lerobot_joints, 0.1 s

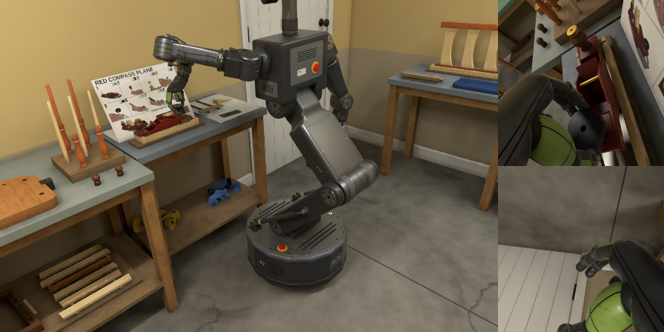R joints -11 26 -69 50 -68 -64 -11, 181 -362 434, 81 -59 4, 15 13 -98, 70, tips 15 5 124, 24 89 125, 6 90 126, -10 40 66, -22 39 60. L joints 110 42 -121 101 88 -104 156, 448 310 880, -2 -2 -100, 22 -97 2, 47, tips 15 -16 125, 24 -78 125, 6 -78 125, -10 -42 56, -22 -42 51. Torso joints 342. Base. Camera -1033 1173 1443, 67 -57 -48, -68 -73 -7
{"right_j1.pos": -10.6, "right_j2.pos": 25.9, "right_j3.pos": -69.4, "right_j4.pos": 50.5, "right_j5.pos": -68.2, "right_j6.pos": -63.7, "right_j7.pos": -11.2, "right_grip.pos": 73, "right_thumb_x.pos": 14.8, "right_thumb_y.pos": 4.6, "right_thumb_z.pos": 124.3, "right_index_x.pos": 23.9, "right_index_y.pos": 89.2, "right_index_z.pos": 125.5, "right_middle_x.pos": 6.1, "right_middle_y.pos": 89.5, "right_middle_z.pos": 125.6, "right_ring_x.pos": -9.9, "right_ring_y.pos": 40.2, "right_ring_z.pos": 66.0, "right_little_x.pos": -21.6, "right_little_y.pos": 38.8, "right_little_z.pos": 59.9, "left_j1.pos": 109.7, "left_j2.pos": 41.7, "left_j3.pos": -121.3, "left_j4.pos": 100.6, "left_j5.pos": 88.4, "left_j6.pos": -103.6, "left_j7.pos": 156.0, "left_grip.pos": 49, "left_thumb_x.pos": 15.2, "left_thumb_y.pos": -16.5, "left_thumb_z.pos": 124.5, "left_index_x.pos": 24.0, "left_index_y.pos": -78.1, "left_index_z.pos": 125.3, "left_middle_x.pos": 6.0, "left_middle_y.pos": -78.3, "left_middle_z.pos": 125.3, "left_ring_x.pos": -10.1, "left_ring_y.pos": -42.1, "left_ring_z.pos": 56.2, "left_little_x.pos": -21.8, "left_little_y.pos": -41.7, "left_little_z.pos": 51.2, "t1.pos": 341.7, "forward.pos": 0.0, "left.pos": 0.0, "turn_left.pos": 0.0}

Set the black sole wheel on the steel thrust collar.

{"right_j1.pos": -10.6, "right_j2.pos": 25.8, "right_j3.pos": -69.4, "right_j4.pos": 50.5, "right_j5.pos": -68.2, "right_j6.pos": -63.7, "right_j7.pos": -11.2, "right_grip.pos": 72, "right_thumb_x.pos": 14.9, "right_thumb_y.pos": 4.2, "right_thumb_z.pos": 124.6, "right_index_x.pos": 23.8, "right_index_y.pos": 89.2, "right_index_z.pos": 125.8, "right_middle_x.pos": 6.1, "right_middle_y.pos": 89.8, "right_middle_z.pos": 125.5, "right_ring_x.pos": -10.0, "right_ring_y.pos": 40.3, "right_ring_z.pos": 65.8, "right_little_x.pos": -21.4, "right_little_y.pos": 38.8, "right_little_z.pos": 59.9, "left_j1.pos": 109.3, "left_j2.pos": 41.8, "left_j3.pos": -121.4, "left_j4.pos": 100.6, "left_j5.pos": 88.1, "left_j6.pos": -103.4, "left_j7.pos": 156.2, "left_grip.pos": 33, "left_thumb_x.pos": 16.9, "left_thumb_y.pos": -37.2, "left_thumb_z.pos": 120.5, "left_index_x.pos": 22.6, "left_index_y.pos": -66.8, "left_index_z.pos": 123.6, "left_middle_x.pos": 6.0, "left_middle_y.pos": -68.2, "left_middle_z.pos": 123.1, "left_ring_x.pos": -10.6, "left_ring_y.pos": -41.7, "left_ring_z.pos": 56.7, "left_little_x.pos": -21.1, "left_little_y.pos": -41.0, "left_little_z.pos": 51.7, "t1.pos": 341.7, "forward.pos": 0.0, "left.pos": 0.0, "turn_left.pos": 0.0}
